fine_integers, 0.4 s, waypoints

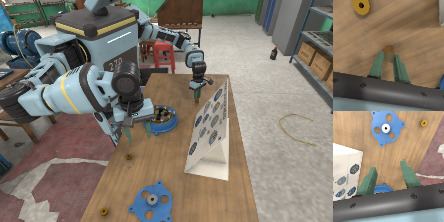R 463 -378 315, 0 0 -100, -70 -71 0, 50. L 412 275 52, -1 1 -100, -33 -95 0, 21. Base. Camera 773 -692 745, -42 67 -62, 87 49 -6
46258,-37775,31467,-29075,11882,38,5020,41236,27526,5171,-30940,5179,97,2123,0,0,0

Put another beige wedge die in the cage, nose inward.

46239,-37786,31512,-29072,11881,26,5020,40461,26031,12720,-30806,5980,26,113,-11,-26,3
